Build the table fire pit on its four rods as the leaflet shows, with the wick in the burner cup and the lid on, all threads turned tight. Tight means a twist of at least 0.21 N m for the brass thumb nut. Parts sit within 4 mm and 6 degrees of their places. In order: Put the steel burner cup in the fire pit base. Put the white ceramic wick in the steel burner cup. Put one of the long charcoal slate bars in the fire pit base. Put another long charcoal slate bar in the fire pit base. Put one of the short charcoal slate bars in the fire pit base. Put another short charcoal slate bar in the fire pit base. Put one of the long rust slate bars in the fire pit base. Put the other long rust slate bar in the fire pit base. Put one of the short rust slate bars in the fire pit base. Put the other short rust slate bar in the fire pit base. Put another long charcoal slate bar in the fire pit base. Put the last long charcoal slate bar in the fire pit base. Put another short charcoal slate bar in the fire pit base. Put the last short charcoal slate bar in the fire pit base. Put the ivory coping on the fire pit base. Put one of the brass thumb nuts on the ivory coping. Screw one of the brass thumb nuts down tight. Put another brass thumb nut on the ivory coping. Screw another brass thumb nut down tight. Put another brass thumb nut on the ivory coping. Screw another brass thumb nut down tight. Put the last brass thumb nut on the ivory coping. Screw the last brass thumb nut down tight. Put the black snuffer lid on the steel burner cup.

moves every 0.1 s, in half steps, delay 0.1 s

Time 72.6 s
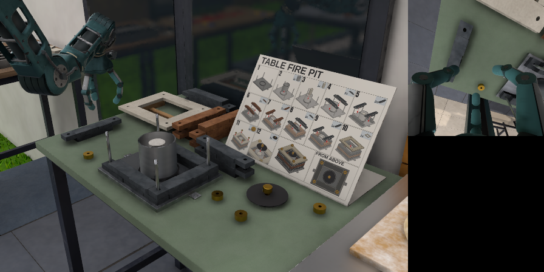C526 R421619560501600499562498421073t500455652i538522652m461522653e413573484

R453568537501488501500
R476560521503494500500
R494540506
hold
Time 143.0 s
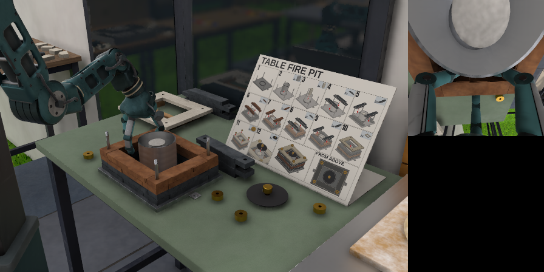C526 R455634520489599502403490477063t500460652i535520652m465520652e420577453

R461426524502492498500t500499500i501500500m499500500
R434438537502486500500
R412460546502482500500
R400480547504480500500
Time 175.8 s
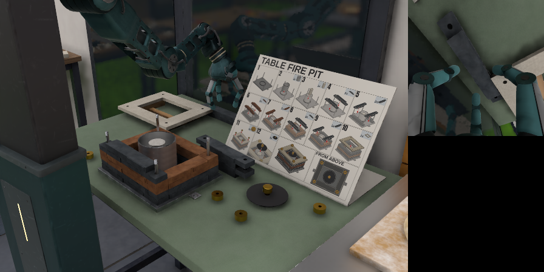C526 R518637599500600499405500531073t500456652i538522653m461522652e471585547

R500534500t500503500i497499500m502499500
R499526498t500508500i493496500m507496500
R497522497t500512500i489494500m510494500
R497514497t500512500i489494500m510494500
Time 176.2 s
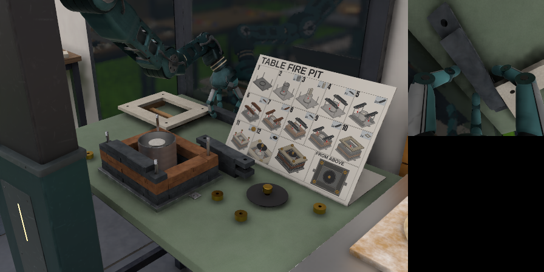C526 R519645600499600500405500531067t500459653i536521653m463521652e472585547

R497506497t500511500i490494500m510494500
Rt500503499i496498499m504498499
Rt500507497i491495496m509495497
Rt500512495i484491493m514492494
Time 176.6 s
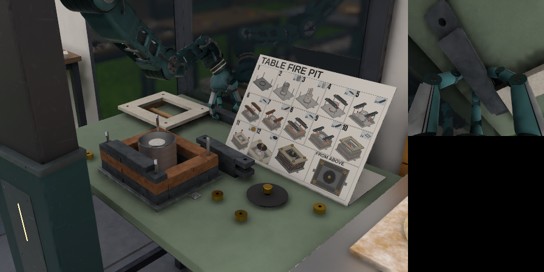C526 R519647599500600500405500531048t500468653i528516653m472516653e471585546

Ri484490493m515492494
Rt500513496i482489493m515491494
hold
hold
Rt500510497m513493495
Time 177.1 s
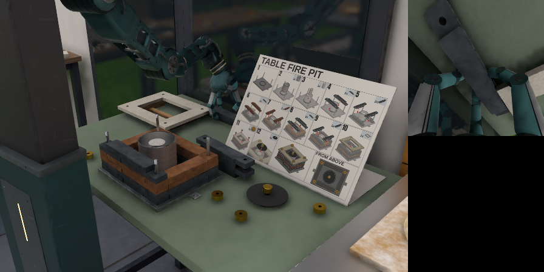C526 R519647599499600500405500531043t500472651i529517653m475514651e471585546

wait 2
R500496500
R500486500m513494495e499490498
R500470500m513495495e499474498
R500450500m512495495e499462498
R500440500t500508497m512496496e499458498
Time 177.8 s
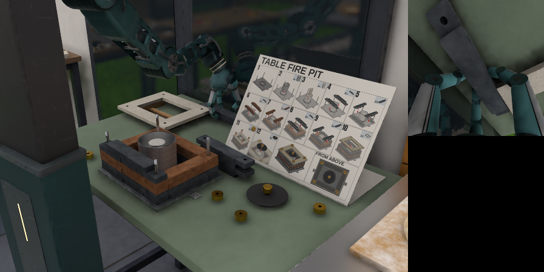C526 R518645599499600500405499531042t500474652i529517653m477513651e471583546

R499442498m511497496e500458500
R500448500m511497496e500458500
R500454500i480488491m512497496e500458500
R500456500i480488491m512498496e500458500
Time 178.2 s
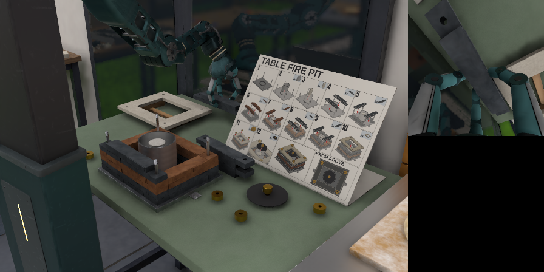C526 R518634599500600500405500531041t500474651i530517653m477513651e471575546

R500456500i480488491m512498496e500458500
R499456498t501507497i480488491m512499496e500458500
R499454498t501507497i480488491m512499496e500456500
R500454500t501507497i480488491m512499496e500454500
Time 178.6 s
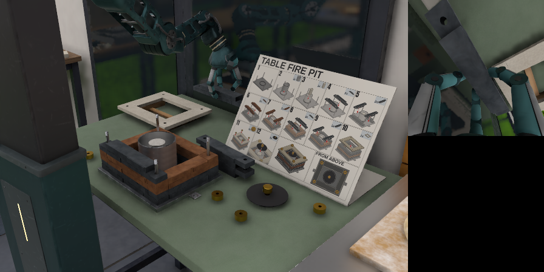C526 R518626599500600500405500531041t500474651i529517653m477513651e471566546

R500462500t501507497i480488491m512499496e501456502
R500476500t501507497i480488491m512500496e500466500
Rt501507497i480488491m512500496
R499494498t501507498i480488491m512500496
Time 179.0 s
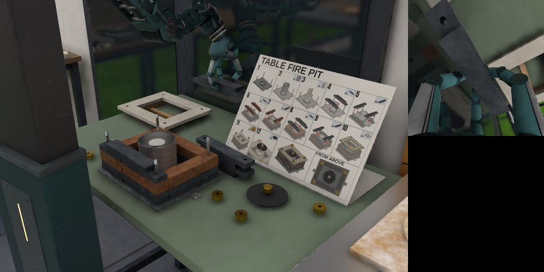C526 R519619599500600500405500531041t500474651i529517653m477513651e471558546

Rt501507498i480487491m512501497
Rt501506498i480487491m512501497
Rt501507497m512501496
R499480498t501506497i480487490m512501496
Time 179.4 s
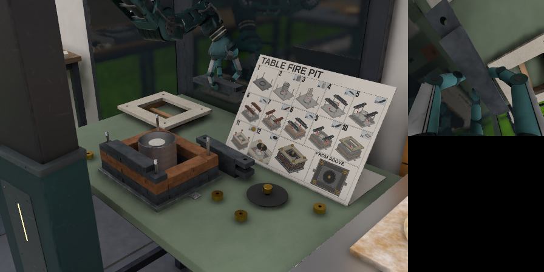C526 R518619599500600500405500531042t500473652i529517653m477513651e471558546

R499452498t501506497i480487490m512502496
R494424492t501506498i480487491m512502497
R485408479500502500500t501506498i480487491m512502497
R472414455502504499500t501506498i480487491m512502497
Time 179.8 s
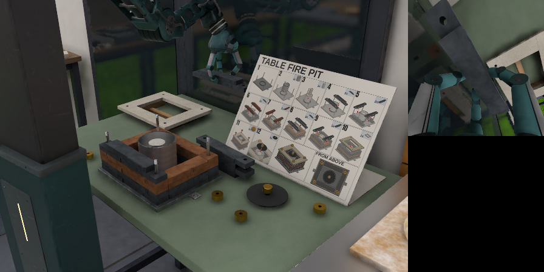C526 R518611599500600500405500531042t500473651i529517653m477513651e471558545

R460432429506508495500t501506498i480487491m512502497
R455456407512512492500t501506498i480487491m512502497
R457472394520514486500t501506498i480487491m512502497
R469482390520516486500t501506498i480487491m512502497
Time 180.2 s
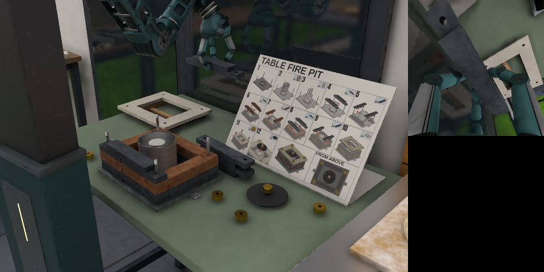C526 R511598586504600505407501536042t500473651i529517653m477513651e465568536

R482492387512516490500t501506498i480487491m512502497
R502502391506518495500t501506498i480487491m512502497
R521516395499518498500t501506498i480487491m512502497
R532530415491516505500i480487490m512502496
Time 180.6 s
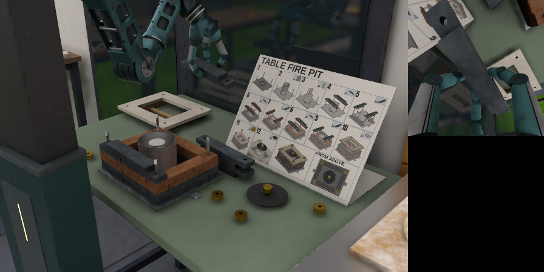C526 R507596564513598515412505546042t500473651i529517653m477513651e457579517

R535546439486514512500i480487490m512502496
R527548464483508517500i480487490m512502496
R514538485482504518500t501506498i480487491m512502497
R506520498486502515500t501506498i480487491m511502497
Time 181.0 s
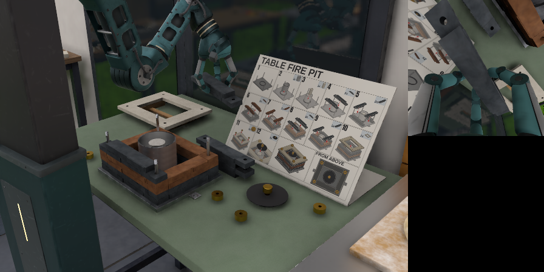C526 R513605550506600506416502554042t500473651i529517653m477513651e459581511

Rt501506498i480486491m511502497
R500496500498500501500t501506498i480486491m512502497
Rt501506498i480486491m512502497
R499496498t501506498i480486491m512502497
